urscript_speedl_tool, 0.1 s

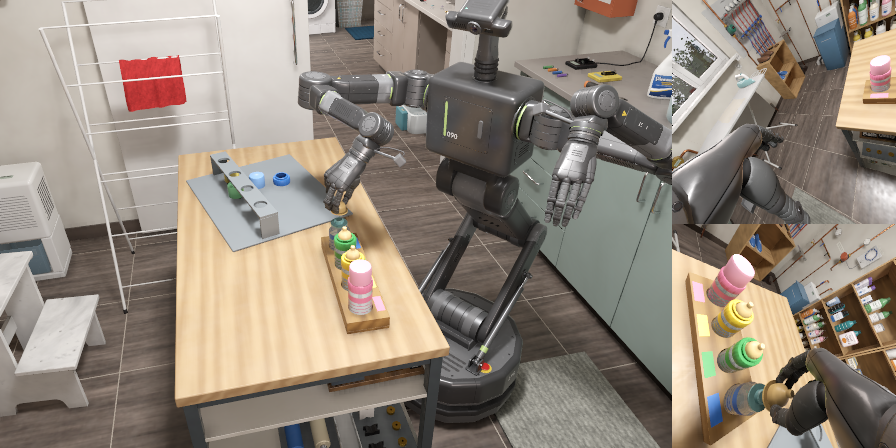R -7 780 1261, -21 96 18, -65 0 -76, 27, tips 14 24 124, 24 67 126, 6 66 125, -10 43 56, -22 42 51. L 460 633 1010, 0 100 0, 49 0 87, 96, tips 15 12 123, 21 -106 124, 4 -106 125, -13 -107 122, -28 -104 102. Base. Camera 950, -1 55 83, 100 2 0

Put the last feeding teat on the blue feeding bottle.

speedl(in_tool([0.016, -0.008, 0.077, -0.04, 0.10, 0.01]), a=5) # right
rq_move(221) # right
set_thumb([0.000, 0.000, 0.000]) # right
set_index([0.000, 0.000, 0.000]) # right
set_middle([0.000, 0.000, 0.000]) # right
set_ring([0.000, 0.000, 0.000]) # right
set_little([0.000, 0.000, 0.000]) # right
speedl(in_tool([0.000, 0.000, 0.000, 0.00, 0.00, 0.00]), a=5) # left
rq_move(0) # left
set_thumb([0.000, 0.000, 0.000]) # left
set_index([0.000, 0.000, 0.000]) # left
set_middle([0.000, 0.000, 0.000]) # left
set_ring([0.000, 0.000, 0.000]) # left
set_little([0.000, 0.000, 0.000]) # left
set_base([0.000, 0.000, 0.00])
